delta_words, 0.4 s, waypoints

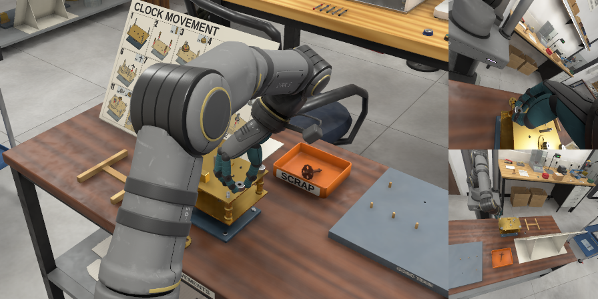R 21 562 708, 1 100 0, -98 1 -21, 10, tips 13 27 105, 20 49 106, 5 50 105. Base. Camera 702, 0 57 82, 100 1 0

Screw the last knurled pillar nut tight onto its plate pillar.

R left 18 down 6 away 5 ccw 9 tipleft 1 close 10t501510497i499494498m500494498 B500500500
